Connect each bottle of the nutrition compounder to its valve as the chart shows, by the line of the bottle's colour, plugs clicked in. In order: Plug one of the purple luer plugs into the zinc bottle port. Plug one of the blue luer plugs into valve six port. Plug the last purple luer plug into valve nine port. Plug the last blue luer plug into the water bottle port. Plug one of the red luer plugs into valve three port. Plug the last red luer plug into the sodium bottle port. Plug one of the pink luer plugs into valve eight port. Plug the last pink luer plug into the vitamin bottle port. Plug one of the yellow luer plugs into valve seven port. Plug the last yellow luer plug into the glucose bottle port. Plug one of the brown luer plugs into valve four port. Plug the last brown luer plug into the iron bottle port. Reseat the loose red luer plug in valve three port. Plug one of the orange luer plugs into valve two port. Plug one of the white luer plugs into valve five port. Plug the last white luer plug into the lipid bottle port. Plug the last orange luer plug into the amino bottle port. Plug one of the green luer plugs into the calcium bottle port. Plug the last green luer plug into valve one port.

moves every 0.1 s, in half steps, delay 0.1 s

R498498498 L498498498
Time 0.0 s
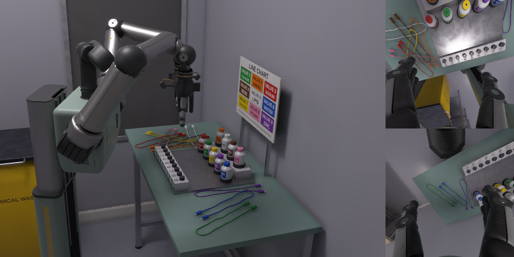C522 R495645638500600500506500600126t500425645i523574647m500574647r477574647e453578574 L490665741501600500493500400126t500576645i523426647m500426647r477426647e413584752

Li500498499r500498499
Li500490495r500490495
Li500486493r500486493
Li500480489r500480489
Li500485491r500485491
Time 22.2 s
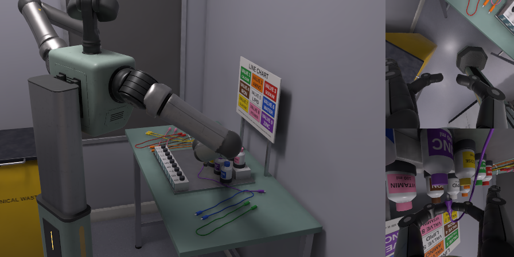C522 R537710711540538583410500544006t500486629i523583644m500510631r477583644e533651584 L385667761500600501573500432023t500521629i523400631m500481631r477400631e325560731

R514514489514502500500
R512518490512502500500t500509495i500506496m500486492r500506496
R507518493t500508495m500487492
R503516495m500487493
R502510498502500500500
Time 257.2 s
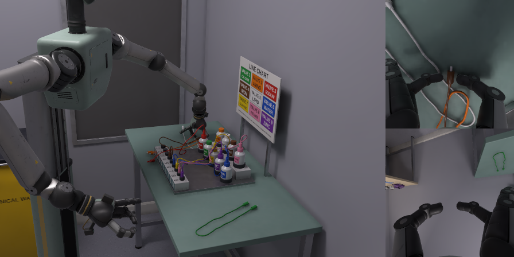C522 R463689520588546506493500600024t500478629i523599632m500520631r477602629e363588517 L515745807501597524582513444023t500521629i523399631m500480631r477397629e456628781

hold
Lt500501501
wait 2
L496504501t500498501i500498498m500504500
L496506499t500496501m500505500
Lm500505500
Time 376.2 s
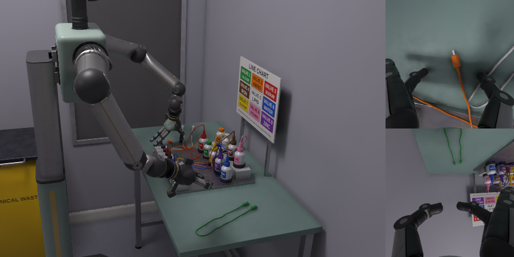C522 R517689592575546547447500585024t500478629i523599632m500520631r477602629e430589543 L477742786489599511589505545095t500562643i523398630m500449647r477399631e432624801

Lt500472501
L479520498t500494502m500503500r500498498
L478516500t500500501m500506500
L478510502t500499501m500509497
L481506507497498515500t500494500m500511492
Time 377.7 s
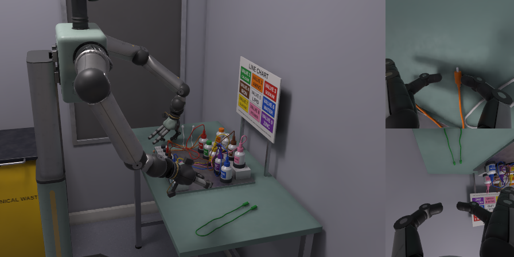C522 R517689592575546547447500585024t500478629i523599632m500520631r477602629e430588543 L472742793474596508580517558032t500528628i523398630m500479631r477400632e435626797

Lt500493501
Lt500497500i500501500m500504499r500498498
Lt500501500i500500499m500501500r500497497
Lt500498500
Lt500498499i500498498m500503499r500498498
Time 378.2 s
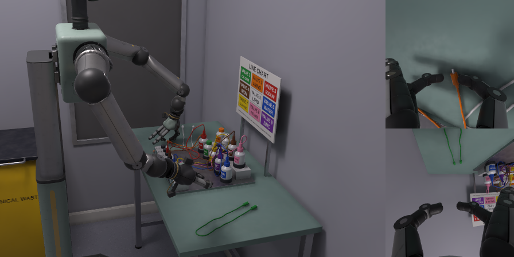C522 R517689592575546547447500585024t500478629i523599632m500520631r477602629e430588543 L472743793474596508580517558024t500524629i523401632m500482630r477401632e435626797

Lt500497500i500498498m500498500r500497498
hold
Lm500498501r500496496
Li500498498r500498498
hold
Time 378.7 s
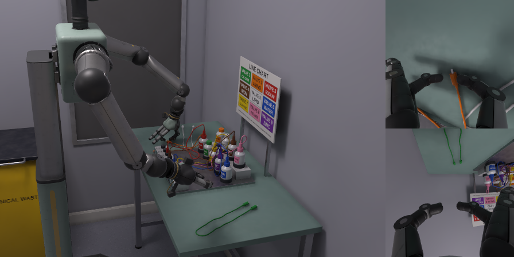C522 R517689592575546547447500585024t500478629i523599632m500520631r477602629e430588543 L472743793474596508580517558023t500522629i523403634m500481630r477398630e435626797

hold
L499486496502486498500
L500478490504474497500
L500490490503470495500
L499510494503472495500
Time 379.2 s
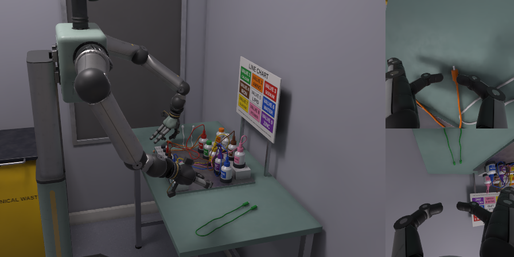C522 R517689592575546547447500585024t500478629i523599632m500520631r477602629e430588543 L473740791475597506570514570023t500521629i523404635m500481631r477397629e433626799

L497522496502482498500
L498524498
L498522498
L497520496t500502503
L495516495t500504505
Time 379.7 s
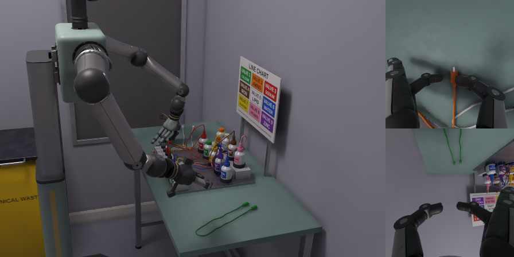C522 R517689592575546547447500585024t500478629i523599632m500520631r477602629e430588543 L473744791476597505564512576020t500518624i523404635m500481631r477397629e433628797

Lt500505507
Lt500506508
Lt500507509
Lt500508510
L495510493t500509510
L495506495t500509511
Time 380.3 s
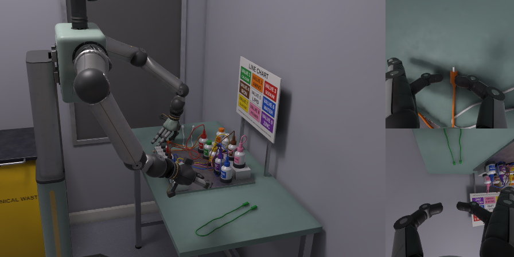C522 R517689592575546547447500585024t500478629i523599632m500520631r477602629e430589543 L473744791477597505564511576019t500518625i523404635m500481631r477397629e433628797

L498508500t500510510
L501510506t500510510
Lt500511509
L496514501t500510508
L499508504t500499498
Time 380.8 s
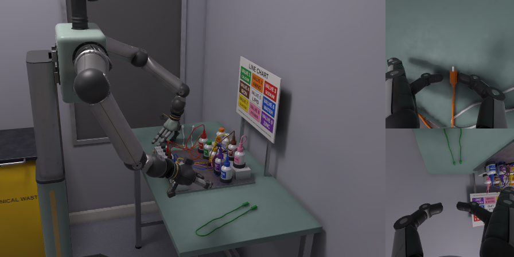C522 R517689592575546547447500585024t500478629i523599632m500520631r477602629e430589543 L474744792476597505564512576026t500524633i523404635m500481631r477397629e434629797

L496514503t500499498
L496516501t500500498
L496516499t500500499
hold
L493512497
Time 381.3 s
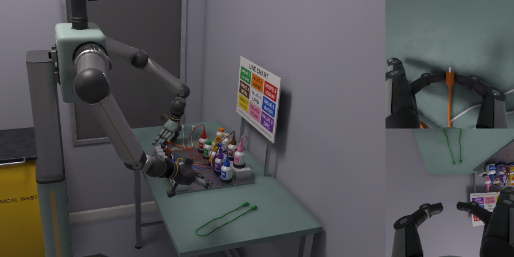C522 R517689592575546547447500585024t500478629i523599632m500520631r477602629e430589543 L474746793477597505564511576023t500521627i523404635m500481631r477397629e434630796

hold
Lt500502504
L493508495t500502503i500493494m500502500
L491506495t500498503m500505500
L491504497t500497502m500505500
Lm500505500
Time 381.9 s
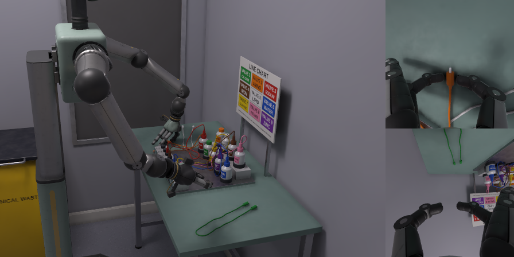C522 R517689592575546547447500585024t500478629i523599632m500520631r477602629e430589543 L474746792477597505564511576017t500519627i523400632m500484631r477397629e434630796

Lt500497502m500505500
Lm500505500
Lt500498502m500505500
Lt500502501m500501499
L494502499t500496498i500500499m500510493r500503503
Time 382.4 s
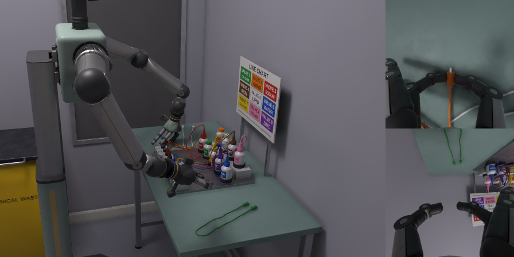C522 R517689592575546547447500585024t500478629i523599632m500520631r477602629e430588543 L474746792477597505564512576010t500516628i523399631m500489631r477397629e434630796

L494496499t500490495i500503502m500519486r500506505
L494484501t500485492i500506504m500524482
L498464502i500506504m500521485r500506505
L498454500t500487493i500504503m500520488r500506505
L496468501t500491496i500503502m500515492r500507505
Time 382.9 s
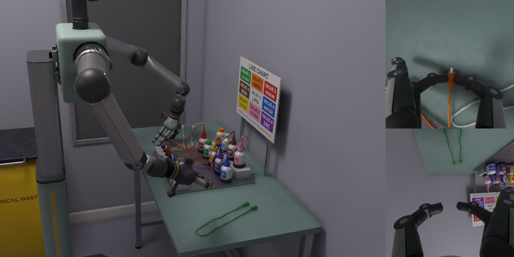C522 R517689592575546547447500585024t500478629i523599632m500520631r477602629e430588543 L473740792476597504564512576007t500515628i523411640m500491630r477404635e433626799

Lt500493497i500501501m500511494r500507505
Lr500506504
Lt500493496r500506504
hold
hold
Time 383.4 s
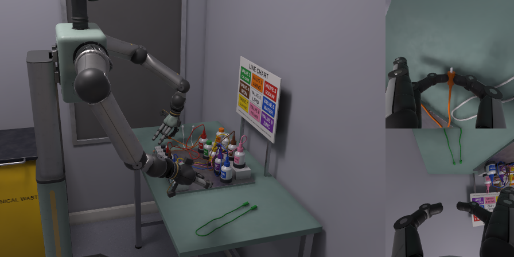C522 R517689592575546547447500585024t500478629i523599632m500520631r477602629e430588543 L473739792476597504564512576007t500515628i523412641m500491630r477414642e433625800

Li500499499r500501500
hold
hold
L487472517489500484500i500502501r500502501e451470555
L477440532478498467500i500504502r500504502
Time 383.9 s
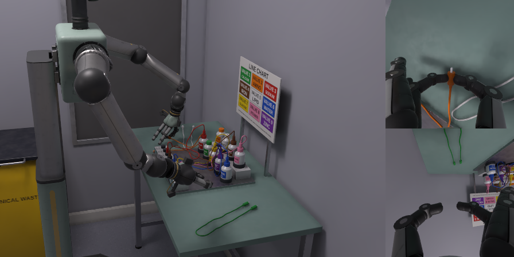C522 R517689592575546547447500585024t500478629i523599632m500520631r477602629e430588543 L473738792477597503565512575007t500515628i523412640m500491630r477415642e433625800

L471422544470496457500t500491495m500514492
L469418544467498453500t500489493i500504502m500517489
L469410546467496451500t500487492i500504502m500519487r500502501
L473406543465494449500t500486491i500504502m500521485r500502501
L473400545462494448500t500485489i500504502m500524482
